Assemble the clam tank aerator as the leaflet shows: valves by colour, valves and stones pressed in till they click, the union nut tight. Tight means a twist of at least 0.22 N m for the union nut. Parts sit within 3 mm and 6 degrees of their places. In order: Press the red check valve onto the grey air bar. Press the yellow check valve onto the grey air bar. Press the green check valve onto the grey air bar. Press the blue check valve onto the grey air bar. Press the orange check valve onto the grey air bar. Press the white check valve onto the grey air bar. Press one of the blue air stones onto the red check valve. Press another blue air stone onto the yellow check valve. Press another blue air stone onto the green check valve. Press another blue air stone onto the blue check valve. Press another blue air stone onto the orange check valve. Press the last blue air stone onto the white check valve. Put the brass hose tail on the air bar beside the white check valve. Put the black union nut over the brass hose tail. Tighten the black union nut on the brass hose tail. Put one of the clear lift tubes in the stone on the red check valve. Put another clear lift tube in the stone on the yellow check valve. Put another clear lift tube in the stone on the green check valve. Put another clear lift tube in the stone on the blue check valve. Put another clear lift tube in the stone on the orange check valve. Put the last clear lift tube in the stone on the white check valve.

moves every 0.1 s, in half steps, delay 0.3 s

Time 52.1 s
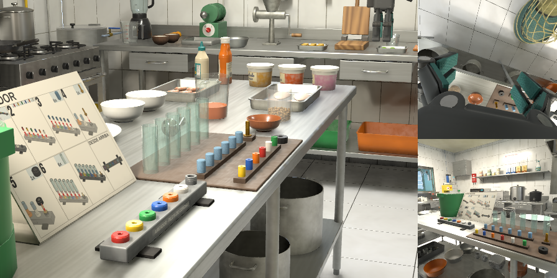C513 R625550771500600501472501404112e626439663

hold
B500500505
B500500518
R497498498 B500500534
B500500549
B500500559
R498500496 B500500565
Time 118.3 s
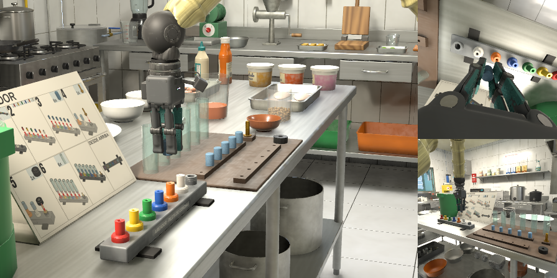C513 R476586600500600500468500405018e564459649

R471500399e480538433
R472500397e480542433
R471500396e481546432
R471502399e482550433
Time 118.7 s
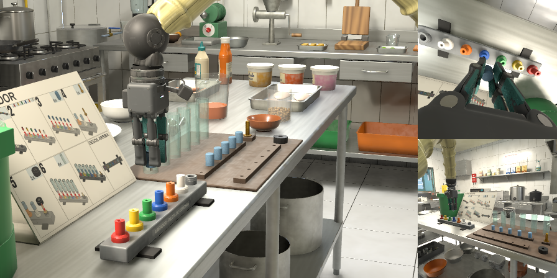C513 R470586578501600500468500405018e559466633

R472504405e483552436
R476506414e484552441
R481508435e488544456
R487510458e492532473
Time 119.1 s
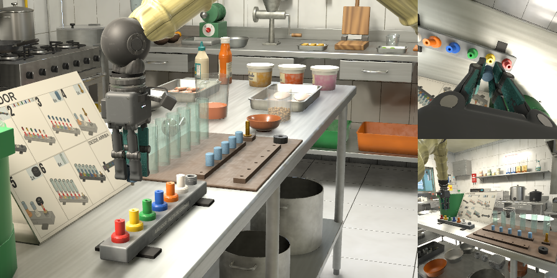C513 R463586555501600500468500405018e554477618

R495506482e496514488
R501500496e499502497
Re500498500
R500500500
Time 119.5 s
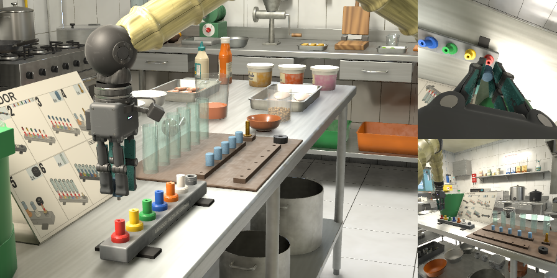C513 R460588542501600500468500405018e551487608

hold
hold
R500520500
R500540500
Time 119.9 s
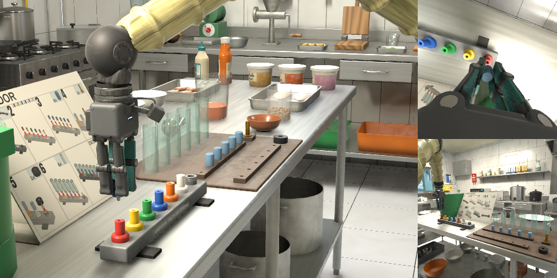C513 R460588542500600500468500405018e551487607

R500546500501500498500
R500534500
R503526499
R503522499
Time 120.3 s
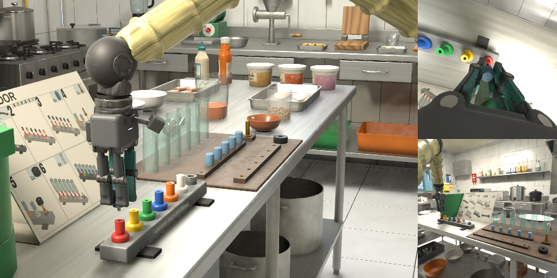C513 R460594542501600500468500405018e550490607

R500526500
R499532502
R499528502
R500520500
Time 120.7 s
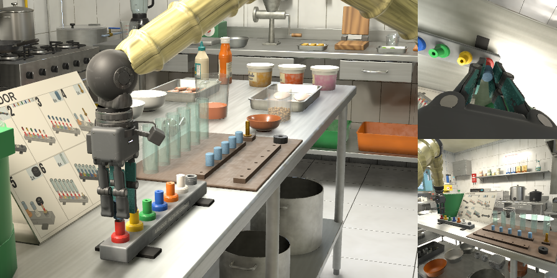C513 R460599542501600500468500405018e549492606

R500510500
R500500500
R499498502
R499496502
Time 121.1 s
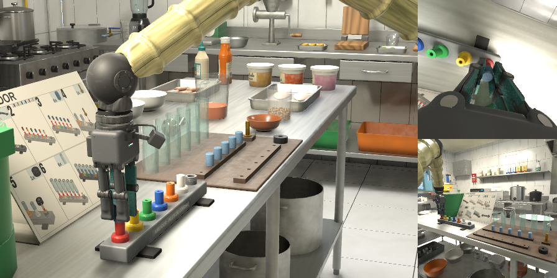C513 R460600542501600500468500405018e549493606

hold
hold
R500498500500500500520
R500500500
R500502500
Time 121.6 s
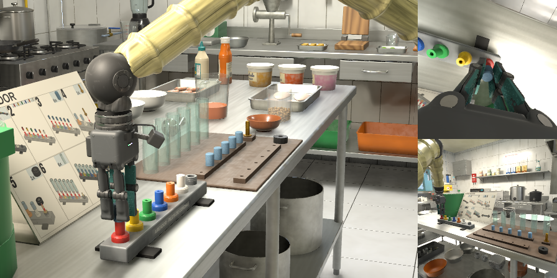C513 R460600542501600500468500405018e549493606

hold
R500496500
R502488501
R502470501
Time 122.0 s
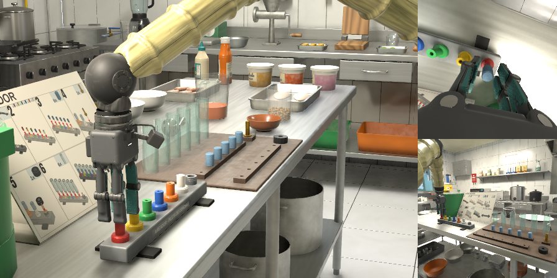C513 R460600542501600500468500405038e549493606

R504454505500500500503e508476513
R511454534500500500503e511458534
R521466569500500500503e516440552
R527478593e519434565
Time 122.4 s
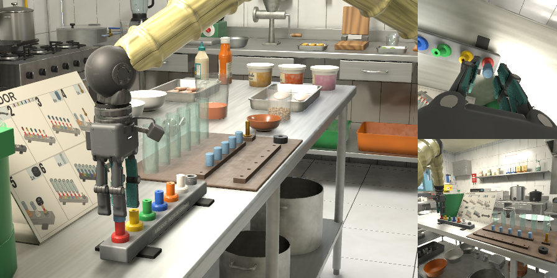C513 R460595542501600500468500405038e549491606

R529490601e518440570
R530496602e518448570
R530498602e519452568
R530498602e519456568
